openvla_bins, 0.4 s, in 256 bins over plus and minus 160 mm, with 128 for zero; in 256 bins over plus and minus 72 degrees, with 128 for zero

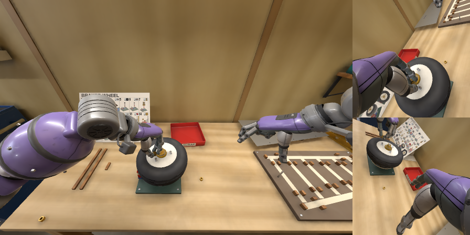R 266 97 371, 0 82 57, -71 -40 58, 96, tips 15 -12 123, 23 106 124, 6 106 125, -10 40 66. L -77 118 405, 0 82 57, -62 45 -65, 5, tips 16 -36 124, 25 -57 126, 7 -54 125, -10 -42 58. Base. Head 0 34. Camera 1359, 0 -83 -56

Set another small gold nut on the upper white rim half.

128 128 128 128 128 128 255 128 128 128 128 128 128 128 128 128 128 128 128 150 119 139 127 105 112 0 128 127 128 128 128 128 128 127 129 128 128 128 128 128 128 128 128
